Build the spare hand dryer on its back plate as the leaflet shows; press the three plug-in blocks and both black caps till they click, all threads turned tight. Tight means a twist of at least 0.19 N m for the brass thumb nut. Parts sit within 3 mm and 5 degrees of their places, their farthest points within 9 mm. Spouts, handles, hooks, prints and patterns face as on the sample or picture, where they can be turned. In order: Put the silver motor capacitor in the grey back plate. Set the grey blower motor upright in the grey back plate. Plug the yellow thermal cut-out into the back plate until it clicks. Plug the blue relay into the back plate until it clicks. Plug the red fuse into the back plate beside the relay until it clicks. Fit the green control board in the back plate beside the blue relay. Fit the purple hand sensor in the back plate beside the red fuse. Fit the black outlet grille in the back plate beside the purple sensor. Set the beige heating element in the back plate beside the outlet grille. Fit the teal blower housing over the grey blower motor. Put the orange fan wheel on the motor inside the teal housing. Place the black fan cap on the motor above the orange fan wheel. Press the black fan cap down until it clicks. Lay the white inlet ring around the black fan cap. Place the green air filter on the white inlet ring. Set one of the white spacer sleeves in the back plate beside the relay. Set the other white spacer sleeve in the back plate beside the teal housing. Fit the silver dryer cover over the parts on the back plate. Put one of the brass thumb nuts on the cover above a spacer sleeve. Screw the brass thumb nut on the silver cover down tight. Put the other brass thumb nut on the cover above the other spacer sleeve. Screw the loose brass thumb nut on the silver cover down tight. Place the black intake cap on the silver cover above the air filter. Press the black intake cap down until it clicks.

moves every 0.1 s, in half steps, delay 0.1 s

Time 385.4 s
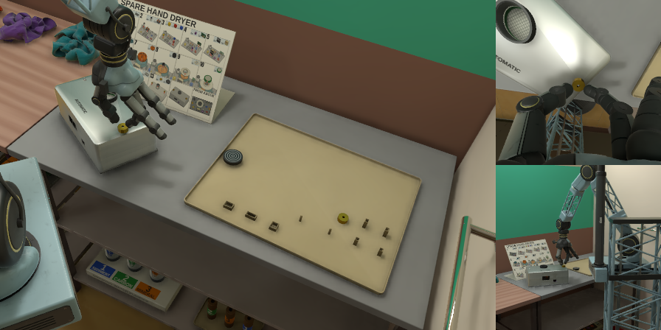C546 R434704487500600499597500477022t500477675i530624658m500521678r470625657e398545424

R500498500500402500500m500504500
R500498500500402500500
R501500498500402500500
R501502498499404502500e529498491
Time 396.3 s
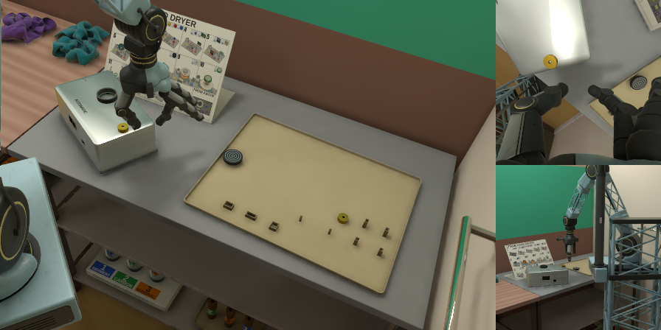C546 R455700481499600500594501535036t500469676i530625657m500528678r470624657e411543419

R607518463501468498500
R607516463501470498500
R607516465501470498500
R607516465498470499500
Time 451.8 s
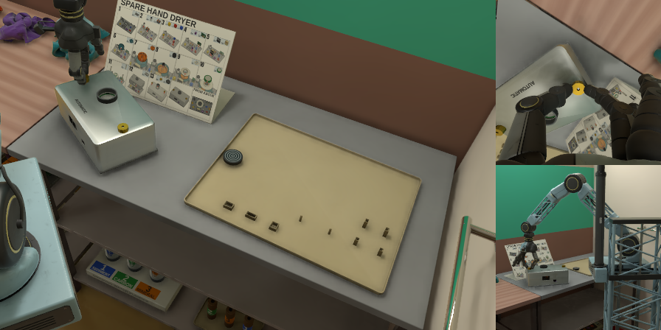C546 R398707537499600500498500600020t500478675i530611668m500520678r470611668e393564449

R501478498i500499500r500499500
R500478500t500496501i500502498m500504501r500502498
R500482500t500493501i500509494m500507501r500509494
Ri500510493m500506500r500511493
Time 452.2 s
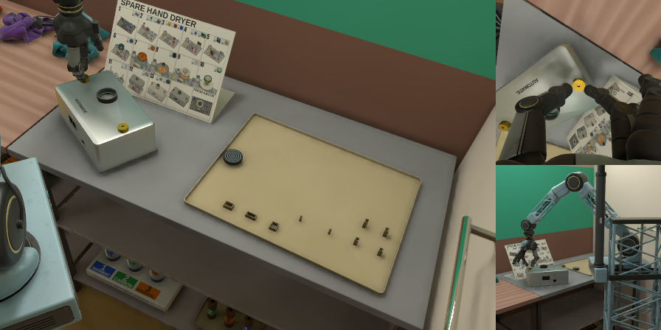C546 R398703537500600500499500600022t500476675i530611667m500522678r470611667e393562447

R501496498i500509493r500510492
Ri500507494r500507494
Ri500506496
R503496499t500498500m500501500r500503497
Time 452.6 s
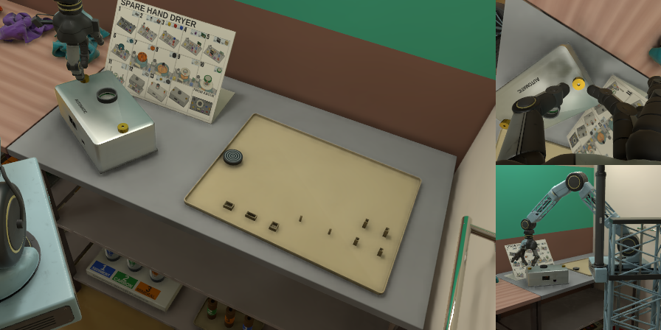C546 R398703537500600500499500600032t500472676i530621659m500527678r470622659e393561447

R508484496500502500500t500495500m500505500
R518472492500504500500t500492500m500508500
R546474479500508500500t500489500m500511500
R577486464500512500500t500488500m500511500r500501500
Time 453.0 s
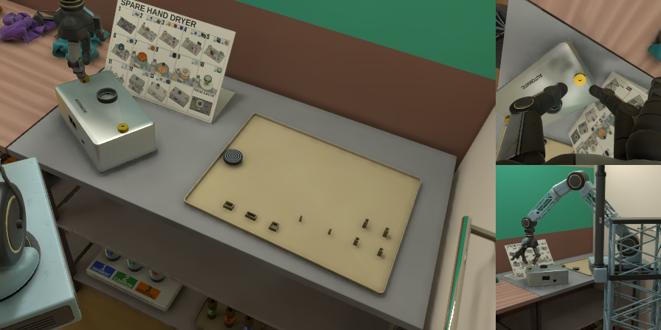C546 R401699536500600500501500600043t500466676i530624657m500532678r470624657e393560445

R599498457500516500500m500509500
R604502455498518499500t500494500m500505500
R605506453498520499500
R604506455500518500500
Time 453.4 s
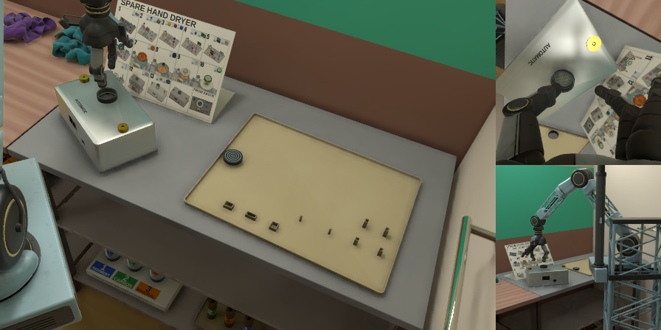C546 R420698528500600500512500599062t500457676i530624657m500542678r470625657e401556441

R605506453500518500500e536492490
R605506453500518500500e533494491
R605508453498518499500
R605508453500518500500
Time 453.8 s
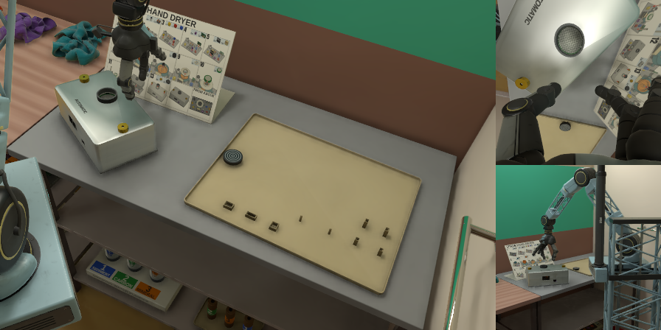C546 R442700519499600500525500597063t500456676i530624657m500542678r470625657e408554438

R605508453500518500500
R605506453500518500500
R605506453498518499500
R605508453499518497500
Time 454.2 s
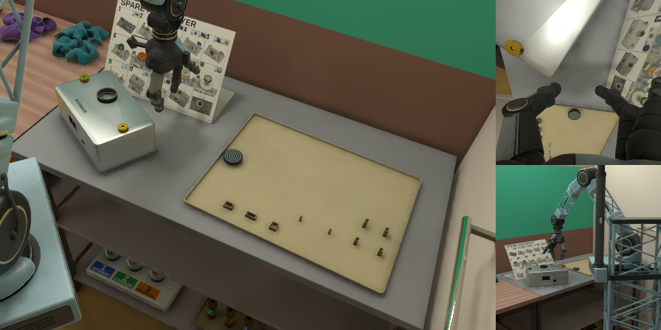C546 R463701509499600500538500593063t500456676i530624657m500542678r470625657e418554436

R602508454501518498500
R602508454500518500500
R602514454500518500500e543514505
R599522455500518500500
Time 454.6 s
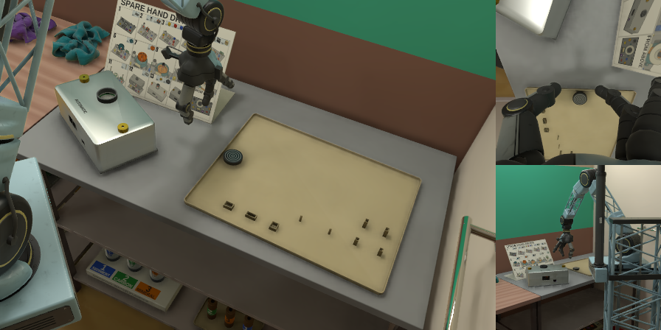C546 R484703500499600500549501587063t500456676i530624657m500542678r470625657e427555436

R590534458501516498500
R584546463501514498500
R566564471501510498500
R548576479498508499500
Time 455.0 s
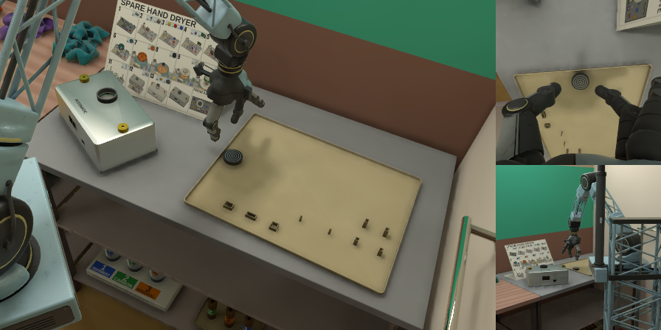C546 R503711492499600500558500581063t500456676i530624657m500542678r470625657e438560438

R526574486
R513560494501502498500
R503534499
hold
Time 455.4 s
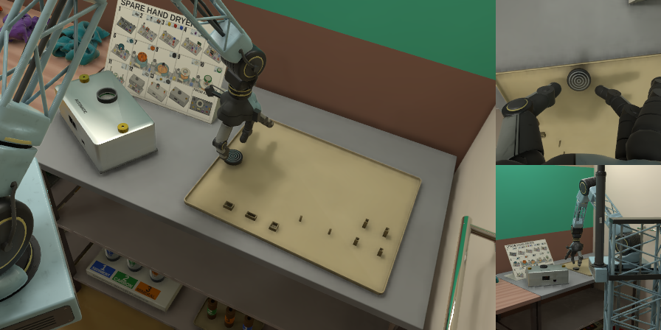C546 R508725490500600499561501579063t500456676i530624657m500542678r470625657e446569443

hold
hold
R499518502
R499536504
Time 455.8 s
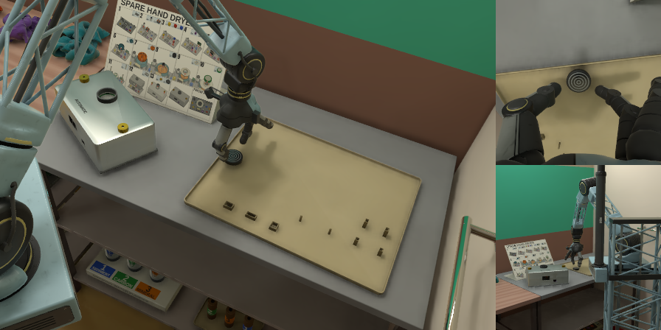C546 R508725490500600500561500579063t500456676i530624657m500542678r470625657e447569444

R499546502
R500538500
R501522498
hold
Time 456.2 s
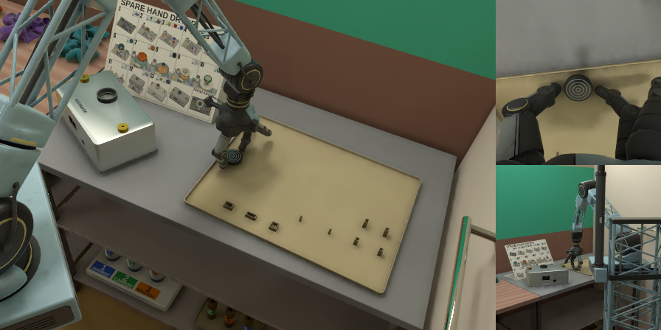C546 R508734490500600499561500579063t500456676i530624657m500542678r470625657e449574447

hold
Rt500502500m500499500
Rt500505500m500495500
hold
Rt500505500m500495500
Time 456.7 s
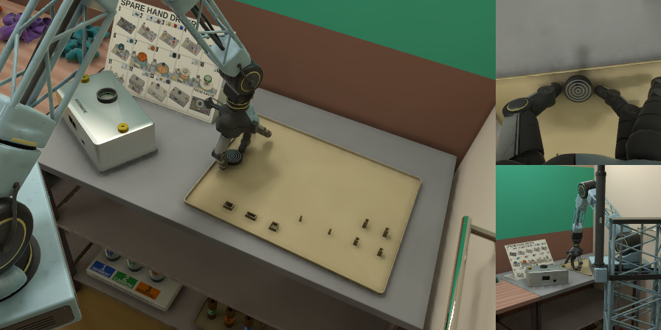C546 R508734490500600500561500579059t500457676i530624657m500540678r470625657e450574447

Rt500505500m500495500
Rt500506500m500495500
Rt500506500m500495500
Rt500503499m500497499
Rt500505498i500495504m500492498r500497503
Rt500507498i500493506m500487497r500492507
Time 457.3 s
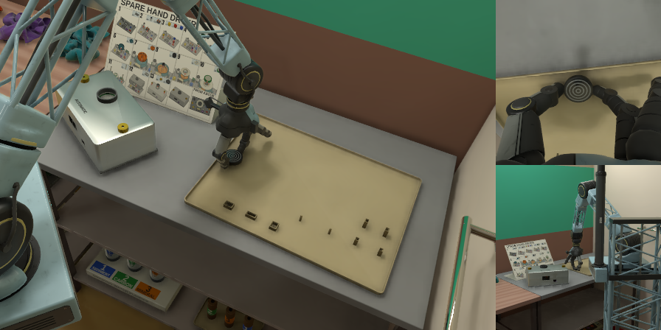C546 R508734490500600500561500579051t500462676i530624657m500536678r470625657e450574447

Ri500493506r500491508
Rt500508498i500492506m500487497r500491507
Ri500492506r500491507
Ri500492506r500492505
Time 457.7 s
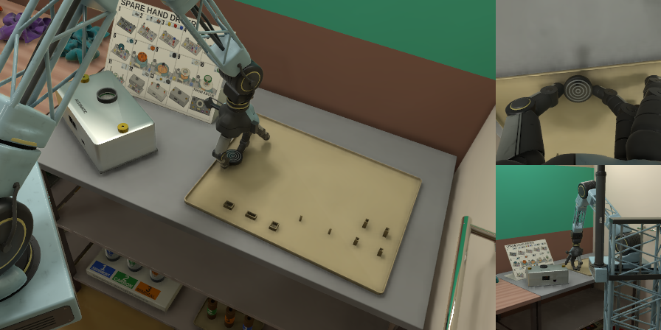C546 R508734490500600500561500579049t500462676i530617664m500535678r470616664e450574447

Ri500492505r500493505
R500496500i500492505
R500480500i500493504r500495503
R500462500i500492504r500498501
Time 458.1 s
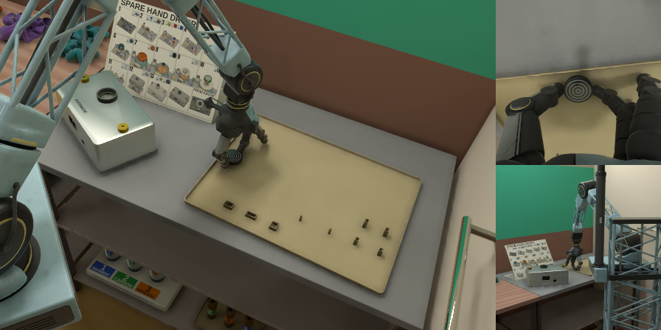C546 R508734490500600500561500579049t500463676i530607670m500535678r470608670e450574447

R498444499e474470484
R496432501i500495503r500498501
R490412503i500495502
R478398507
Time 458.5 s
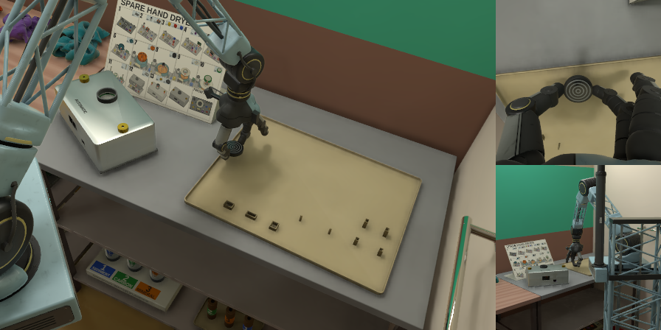C546 R507724491500600500561500579049t500463676i530599674m500535678r470605672e445568444

R462394512r500497501
R444402518
R425422526i500499500r500497501
R408440530499498502500r500496502
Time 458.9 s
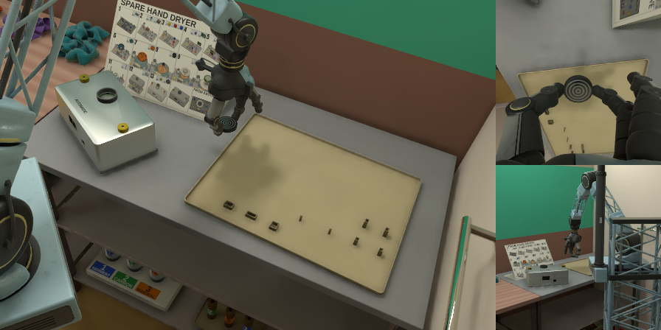C546 R500703493500600500561500579049t500463676i530595676m500535678r470601674e435557435

R396464534r500495502e435474487
R391480537
R387494540500498500500
R387498540
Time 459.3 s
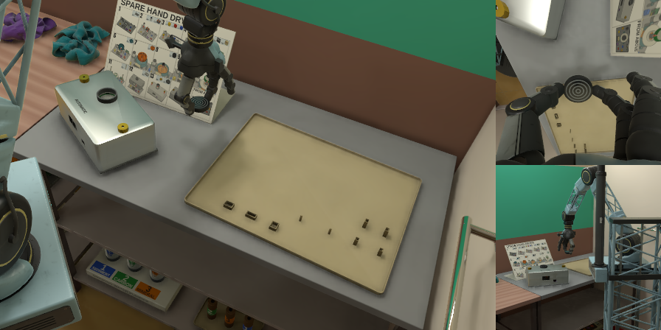C546 R480694499500600500560500580049t500463676i530594676m500535678r470596676e422551431

R386500537500498500500
R388498538499498502500
R388500538499496502500
R389502536
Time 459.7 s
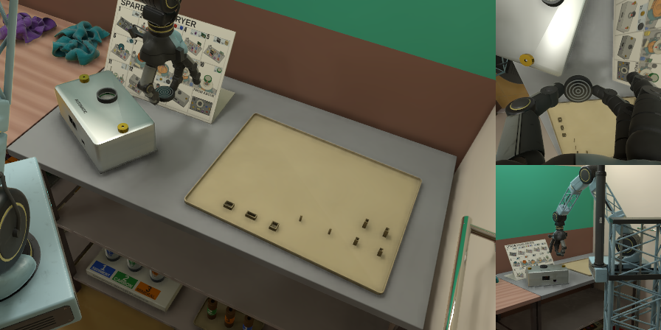C546 R457694507500600500559500581049t500463676i530594676m500535678r470595676e412550431

R389504536
R391508537502498501500e449506511
R398514535
R404524531
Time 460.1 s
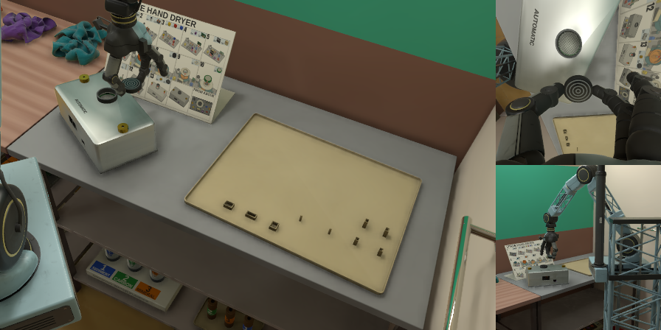C546 R434695514500600500558500582049t500463676i530594676m500535678r470595676e402550433

R430534523500498500500
R458540515
R483530506
hold
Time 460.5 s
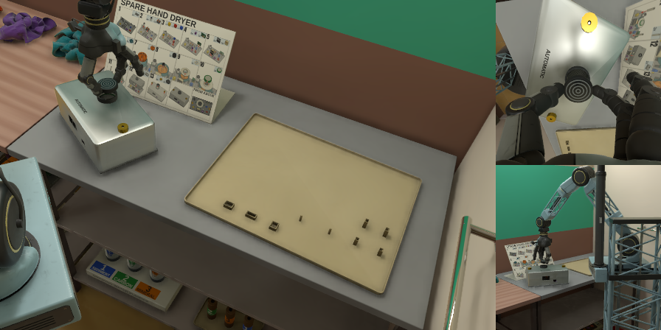C546 R419701519501600500557500582049t500463676i530594676m500535678r470595676e395554437

hold
hold
R501506498
R501512498502500501500
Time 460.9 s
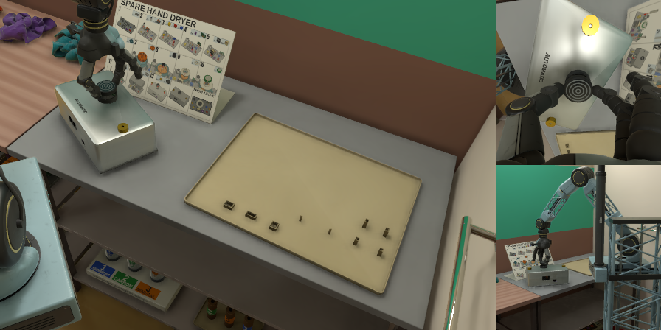C546 R418703520500600500557499582049t500463676i530594676m500535678r470595676e395554438

R501514498
R500510500
R498510499
R498512499
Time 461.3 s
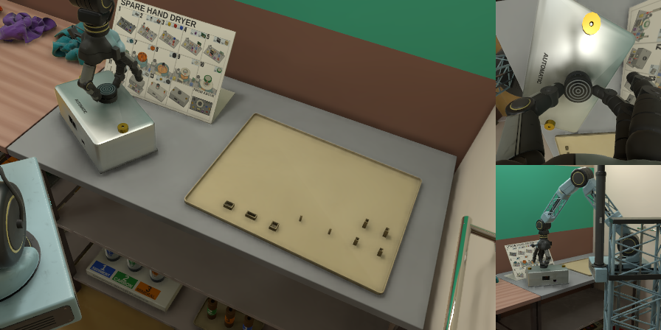C546 R419705519500600501557499582049t500463676i530594676m500535678r470595676e395555439

R500510500
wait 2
Rt500504500m500494499
Rt500501500m500500501
Rt500499500m500501500
hold
Rt500499500m500501500
